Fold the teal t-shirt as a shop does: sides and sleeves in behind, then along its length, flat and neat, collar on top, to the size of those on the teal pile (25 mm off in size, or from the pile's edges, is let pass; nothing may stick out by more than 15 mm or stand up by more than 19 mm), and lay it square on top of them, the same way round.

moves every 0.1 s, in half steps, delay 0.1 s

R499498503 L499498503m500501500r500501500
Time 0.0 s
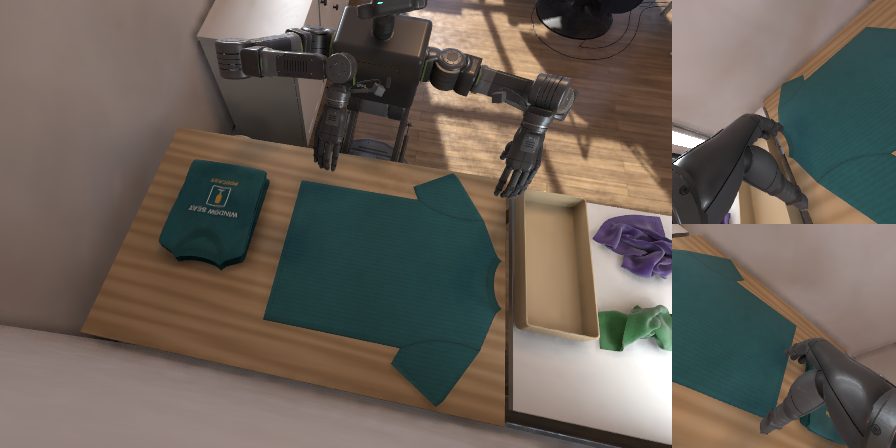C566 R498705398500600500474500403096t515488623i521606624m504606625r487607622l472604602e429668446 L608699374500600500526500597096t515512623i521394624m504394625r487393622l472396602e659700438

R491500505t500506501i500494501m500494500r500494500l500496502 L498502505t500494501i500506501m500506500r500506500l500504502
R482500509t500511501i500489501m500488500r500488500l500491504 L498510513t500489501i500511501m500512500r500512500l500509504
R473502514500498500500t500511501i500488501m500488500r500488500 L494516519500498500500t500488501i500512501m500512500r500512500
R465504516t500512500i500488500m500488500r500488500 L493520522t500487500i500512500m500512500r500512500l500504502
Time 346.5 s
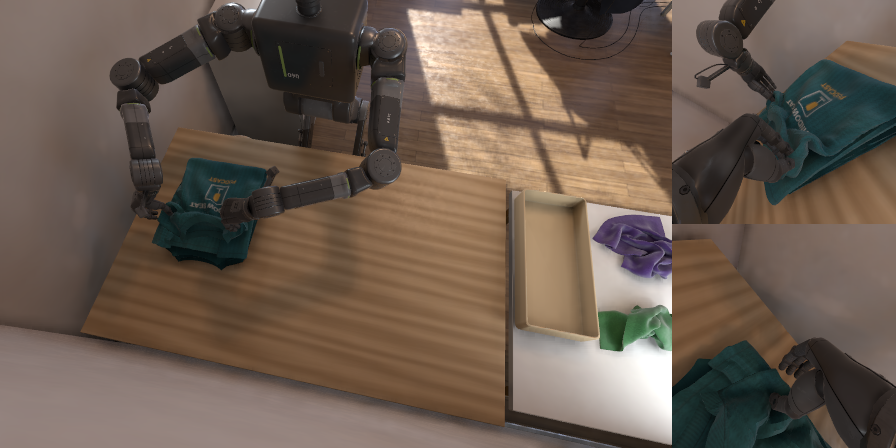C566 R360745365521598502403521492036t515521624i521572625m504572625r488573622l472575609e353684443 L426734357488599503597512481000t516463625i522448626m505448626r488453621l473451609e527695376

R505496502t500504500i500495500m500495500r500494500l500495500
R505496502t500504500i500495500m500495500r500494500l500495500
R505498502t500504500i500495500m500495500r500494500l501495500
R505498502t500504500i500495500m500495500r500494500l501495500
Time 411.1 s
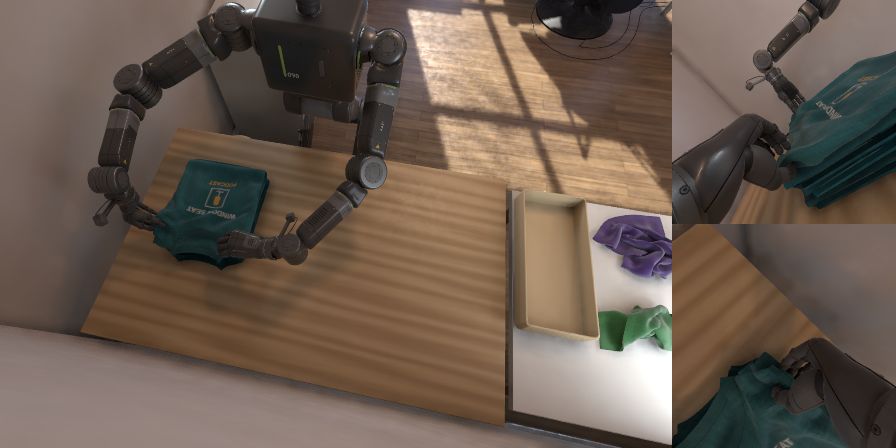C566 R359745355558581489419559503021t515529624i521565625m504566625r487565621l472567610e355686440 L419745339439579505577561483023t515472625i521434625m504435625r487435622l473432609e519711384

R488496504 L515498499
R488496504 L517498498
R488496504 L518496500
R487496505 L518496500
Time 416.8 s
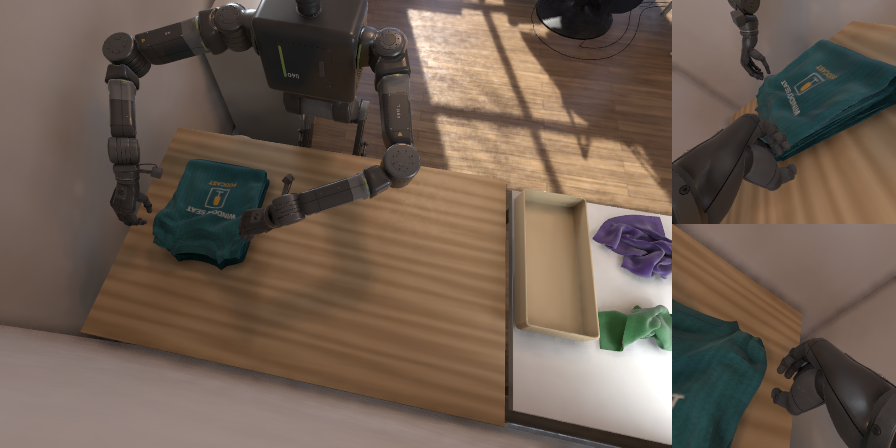C566 R349741363501600501465501406023t515528624i521565625m504566625r487566621l472568610e345680462 L439739352493600501599507491023t515472624i521434625m504435625r487435622l473432609e539689374

R504464512503496501500 L502462517501478497500
R507464512503494501500 L500466521503476496500
R508464516502492499500 L498468522503474496500
R511464521502490499500 L496470522500474496500
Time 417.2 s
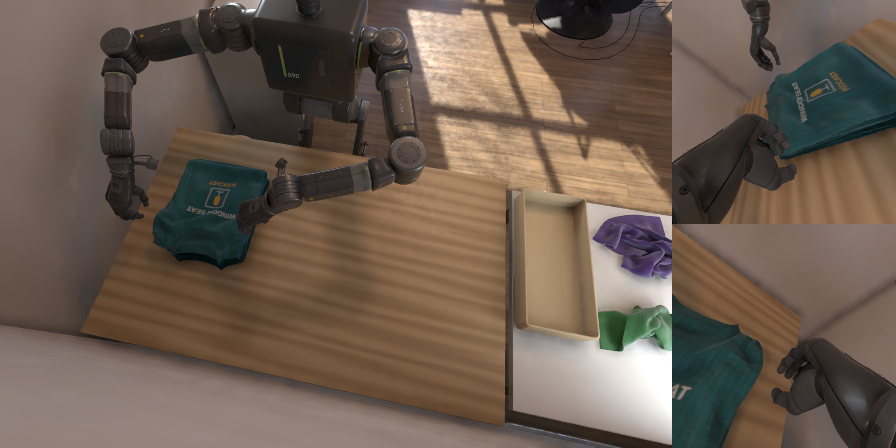C566 R350734365500600503469503405023t515528624i521565625m504566625r487566621l472568610e345677464 L439731355495600500600505508023t515472624i521434625m504435625r487435622l473432609e542681373

R517466527504490500500 L493470524500472496500
R521464532504490500500 L490470528502470495500
R524466537504488500500 L489472531502470495500
R528470540505488497500 L490476532502470495500e478468498
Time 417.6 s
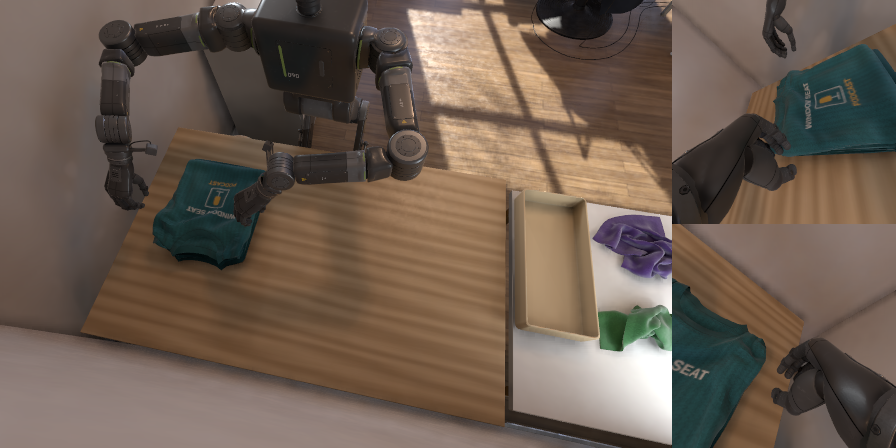C566 R354726372500600506478506403023t515528624i521565625m504566625r487566621l472568610e344674470 L437725361499600500595501531023t515472624i521434625m504435625r487435622l473432609e539673372

R528474540505488497500 L491480534502470495500
R528476540504488500500 L491480534502468495500
R527482538504488500500 L491484534504470495500
R524484537504490498500 L492486536504472495500
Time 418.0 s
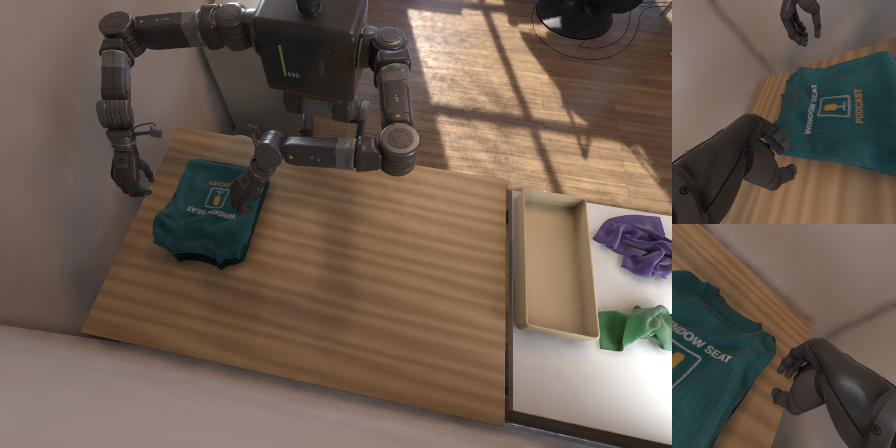C566 R359721380501600509486509401023t515528624i521565625m504566625r487566621l472568610e343672476 L435721368503600502585496552023t515472624i521434625m504435625r487435622l473432609e534668372

R525486534504488498500 L495486537504472495500
R525486534503488501500 L495486537504472495500
R527488533503490501500 L496490539504474495500
R525488534504492500500 L496490539504476495500
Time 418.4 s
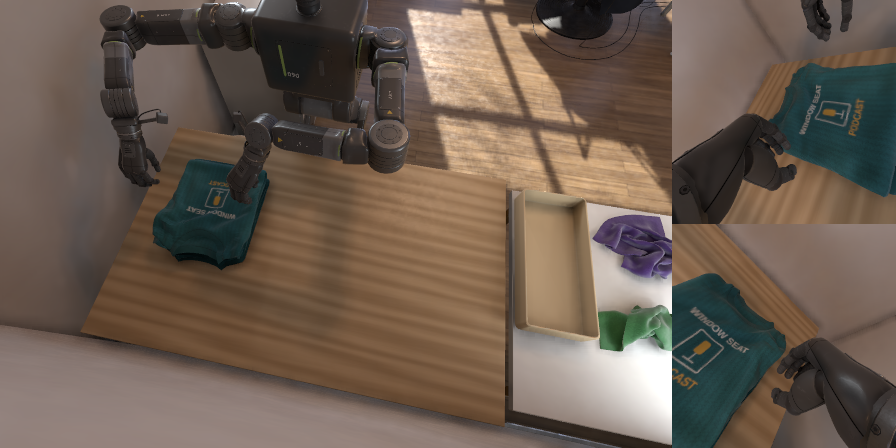C566 R363719387500599511494511401023t515528624i521565625m504566625r487566621l472568610e343672481 L433719375505600506574492567023t515472624i521434625m504435625r487435622l473432609e529666372

R524490533504490498500 L496492536503476496500e466482504
R522492529502490499500 L496494536503478496500
R523494526502492499500 L497496533503480496500
R520494525503494501500 L496494531504482498500
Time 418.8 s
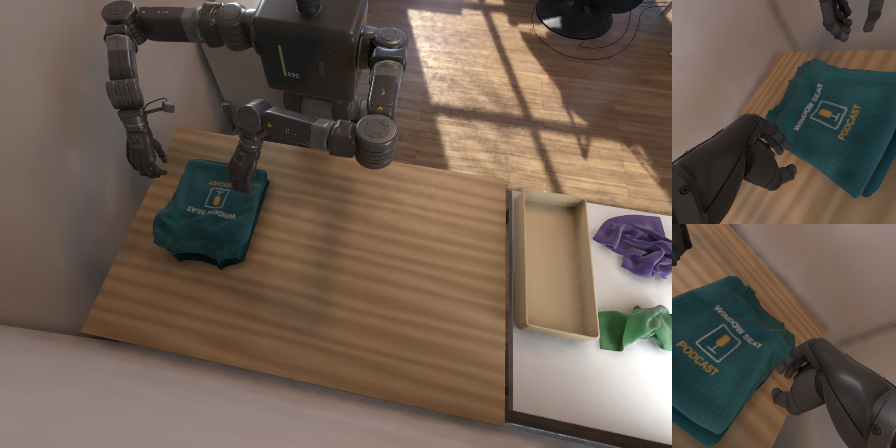C566 R369718394500599513501513401023t515528624i521565625m504566625r487566621l472568610e343671486 L432718384507599509560488579023t515472624i521434625m504435625r487435622l473432609e520663373

R518496522503494501500 L499496528504484498500
R517498518502494499500 L500498525503488496500
R511498512 L501498515501492497500
hold
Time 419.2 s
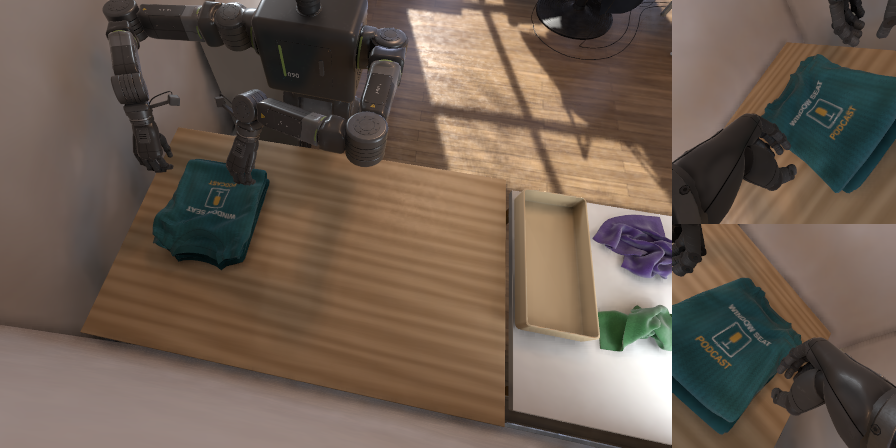C566 R371717398499599514505514401023t515528624i521565625m504566625r487566621l472568610e343671488 L432718389508599512552486584023t515472624i521434625m504435625r487435622l473432609e516662374

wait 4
R502498499
hold
hold
hold
R499498494501506502500t500495500i500505500m500505500r500506500l500506500 L503498494499504503500t500504500i500496500m500496500r500496500l500496500
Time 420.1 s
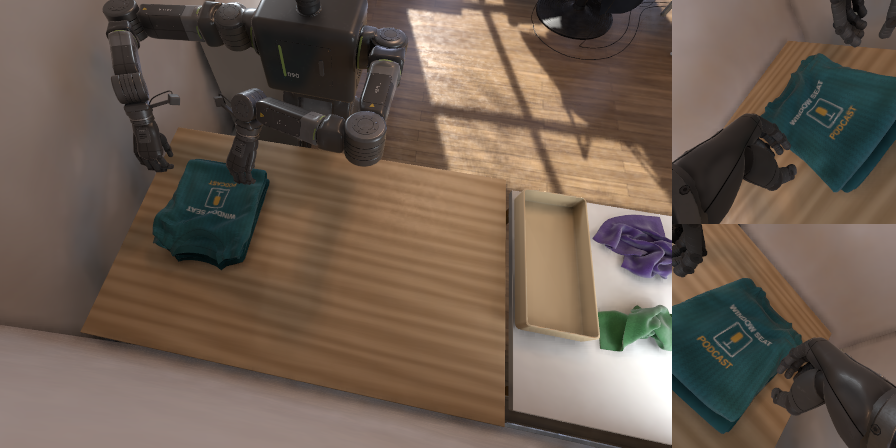C566 R371717398500599514505514401023t515528624i521565625m504566625r487566621l472568610e343671488 L432718389508599512551486585023t515472624i521434625m504435625r487435622l473432609e515662374

R495498487500512500500 L504498486497510504500
R493498483500516500500 L505500479497512504500t500503500
R493498483500518500500 L504500478497512504500
R492498481500520500500 L506498477496514505500
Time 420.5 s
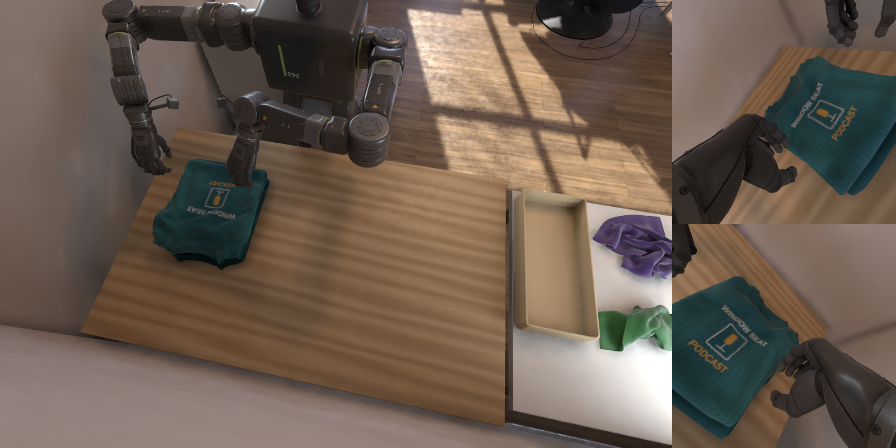C566 R370718396501599514497514401032t515524624i521570625m504570625r487571621l472573610e343671486 L432718386506599510556488582030t515476625i521431625m504431625r487431622l473429609e518663373

R492500481500522500500 L506498477496516505500
R491500480503522501500 L505500475496516505500
R491500478503524501500 L506502472497516506500
R491498475500526500500 L505502470497518506500
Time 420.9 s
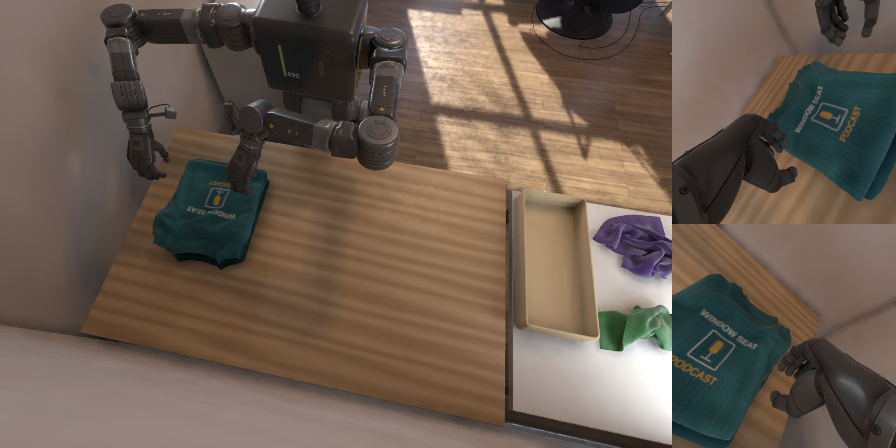C566 R368718391503599515482516403032t515523624i521570625m504571625r487572621l472574610e343672481 L432718381504600507566492575030t515476624i521430625m504431625r487431622l473428609e523664373

R491498475500528500500 L505502470494520506500e526504498
R489500474500528500500 L505502470494520506500e524502499
R489502474500528500500 L502502470495520507500
R490502473502530499500e504500464 L501504468495522507500
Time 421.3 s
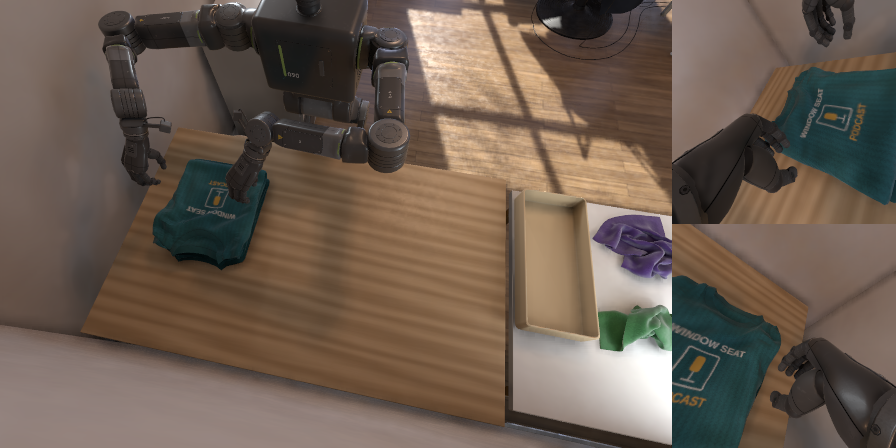C566 R366718385507599515463516409032t515523624i521570625m504571625r487572621l472574610e343672475 L433719374501600503576497565030t515476624i521430625m504431625r487431622l473428609e529665372

R491502471503532501500e503496462 L501504468495522507500
R491500471501532502500 L502504465495522507500
R491502471501534502500 L500506466495524507500
R491500471500534500500 L498502467493524508500
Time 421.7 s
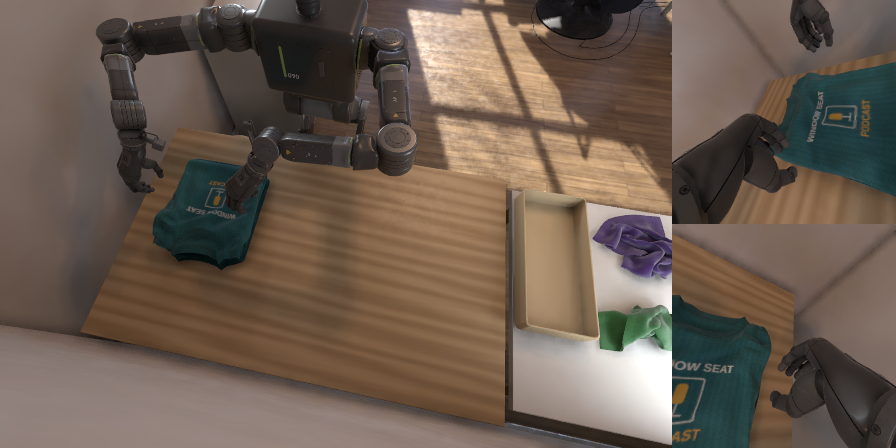C566 R363720379510598514443517420032t515523624i521570625m504571625r487572621l472574610e344672466 L432721366496600500586503552030t515476625i521430625m504431625r487431622l473428609e534669372

R491504471502534499500 L495506469493524508500
R492508468502534499500 L494510467496526509500e510512502
R492510464500534500500 L494512463498526510500
R491512462500534500500 L495516460497526511500
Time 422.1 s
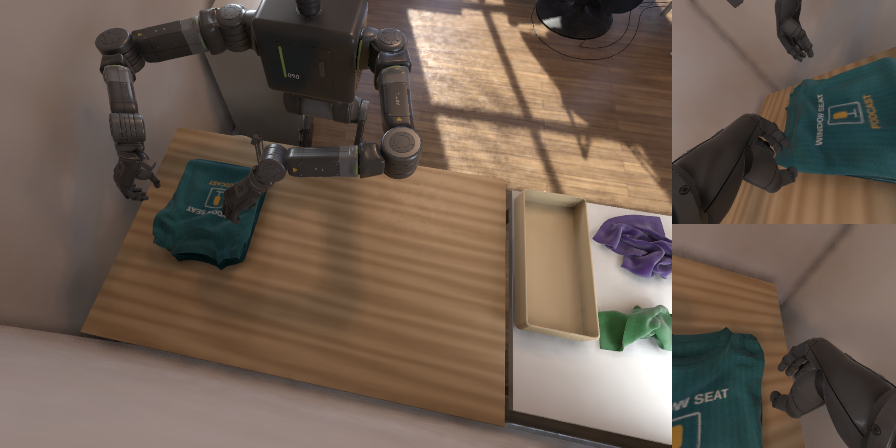C566 R361721372514598512424519438032t515523624i521570625m504571625r487572621l472574610e346672457 L430722359490599497593510534030t515476624i521430625m504431625r487431622l473428609e537672372

R492516464499534498500 L493520461497526511500
R492516464499534498500 L493520461497526511500
R490518464500536500500 L491522462497526511500
R492520468500534500500 L493522465494524510500
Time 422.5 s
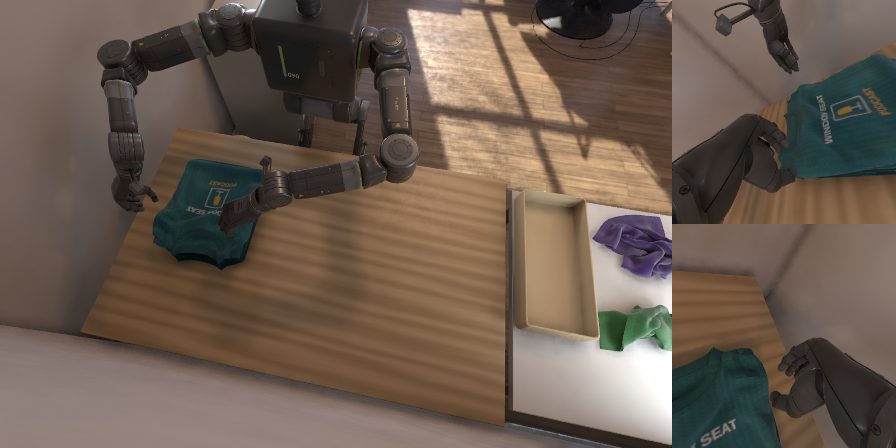C566 R358725362518598507410520462032t515523624i521570625m504571625r487572621l472574610e351674444 L428727349481598498597519513030t515476624i521430625m504431625r487431622l473428609e535682372

R494522472500532500500 L495524469494524510500
R494522476502532499500 L495526473497524511500
R496520480500532500500 L496524480497524511500
R497520486500532500500 L499522485496524509500
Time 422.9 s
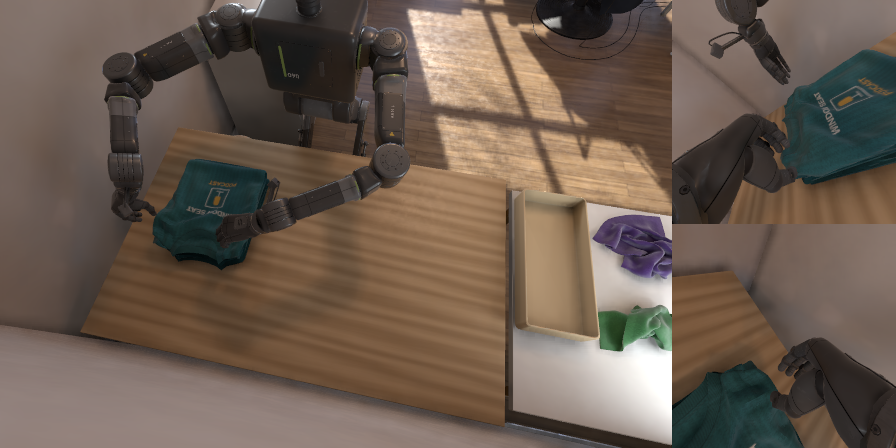C566 R356730357520598504404521483032t515523624i521570625m504571625r487572621l472574610e355676437 L426732342474597500597526498030t515476624i521430625m504431625r487431622l473428609e531689374

R498520492500528500500 L499522489497522506500
R503520496499516498500 L497520495498512505500
R504520498 L499520498
R502518499 L500518500
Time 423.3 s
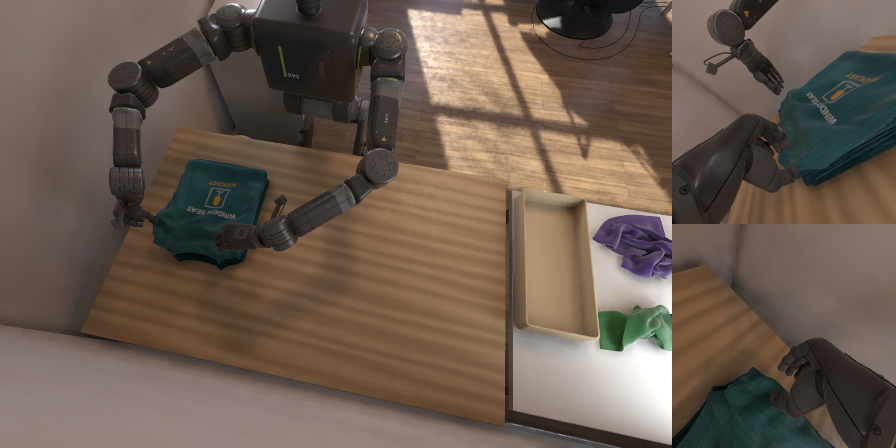C566 R356735354522598500402522502032t515523624i521570625m504571625r487572621l472574610e358678432 L424737340469595502594531484030t515476624i521430625m504431625r487431622l473428609e525696376

R504520500 L500520500
R504520500 L500518500
R504520500 L498516501
R504518500 L498516501
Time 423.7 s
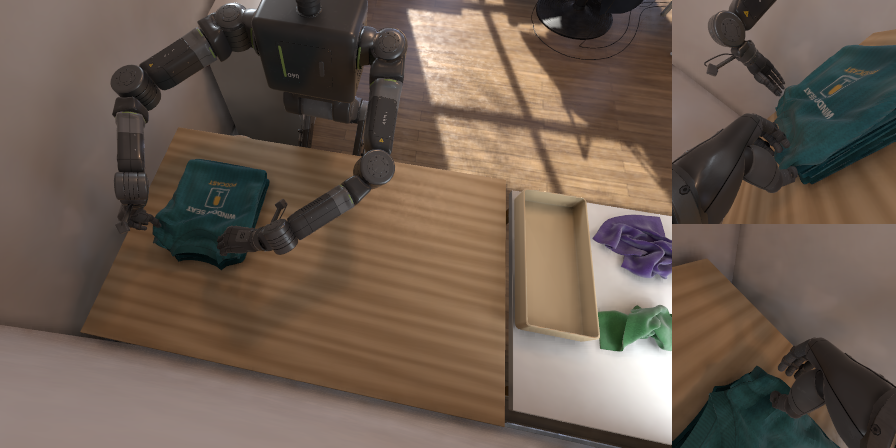C566 R356740353522598500402522502032t515523624i521570625m504571625r487572621l472574610e359681432 L424742339469595502594531484030t515476624i521430625m504431625r487431622l473428609e523698377

R504518500 L498514501
R505516502 L501514502
R505512502 L501510502
R503506501 L501506502
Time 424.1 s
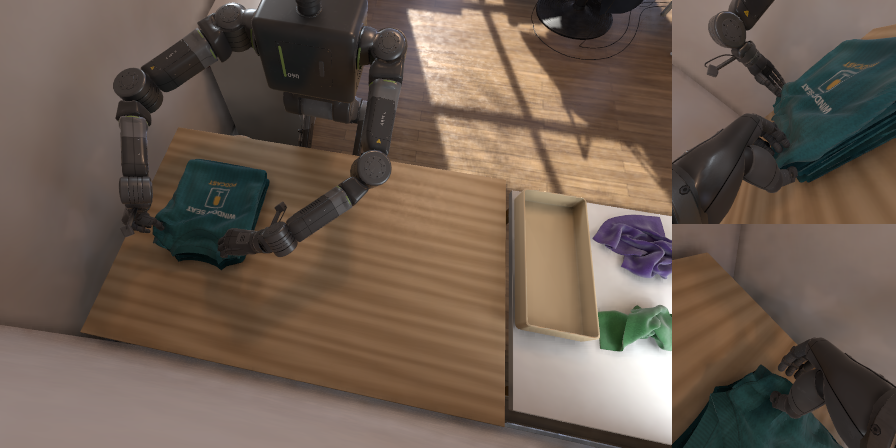C566 R356744353522598500402522502032t515523624i521570625m504571625r487572621l472574610e360682431 L423746339469595502594531484030t515476624i521430625m504431625r487431622l473428609e521700378

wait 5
R504496503
hold
R502496504
hold
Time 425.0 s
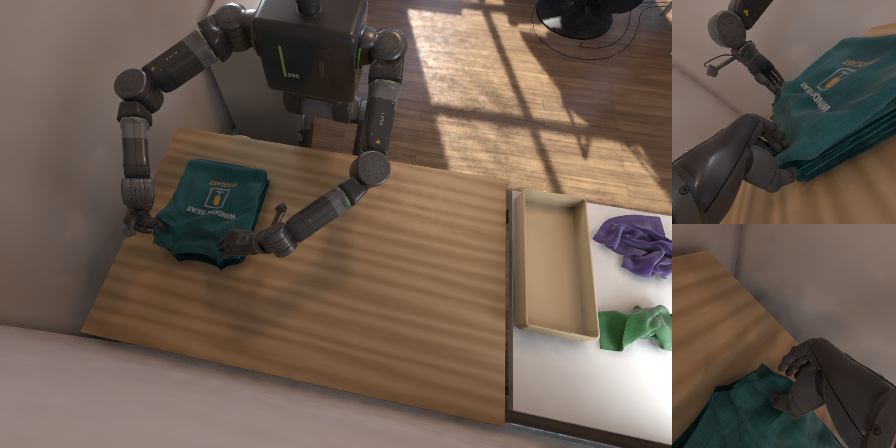C566 R357745353522598500402522502032t515523624i521570625m504571625r487572621l472574610e360683431 L423747339469595502594531484030t515476624i521430625m504431625r487431622l473428609e521700378

hold
R504498500t500502500i500497500m500498500r500498500l500498500 L501496502t500496500i500502500m500502500r501504500l500503500
R505498502t500504500i500495500m500495500r500496500l500496500 Lt500494500i500504500m500504500r501506500l500505500e496490497
R505500502i500495500r500496500 L499496503t500494500m500504500r500506500l500505500
R505500502t500503500i500495500m500495500r500496500l500495500 Lt500495500i500504500m500504500r500506500l500505500
